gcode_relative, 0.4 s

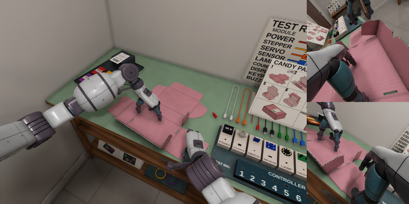R 619 -132 863, 24 18 -96, 93 25 27, 38, tips 22 18 143, 22 98 145, 9 54 93. L 743 114 821, 1 0 -100, -4 100 0, 69, tips 22 3 152, 21 -118 154, 9 -54 91. Base. Camera 204 -183 1558, 62 31 -72, 46 -89 1

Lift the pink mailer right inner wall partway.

T1 G91 G1 X0.9 Y-0.5 Z-26.6 A0.1 B0.0 C-0.1 S38.1
T2 G91 G1 X0.0 Y0.0 Z0.0 A0.0 B0.0 C0.0 S66.2
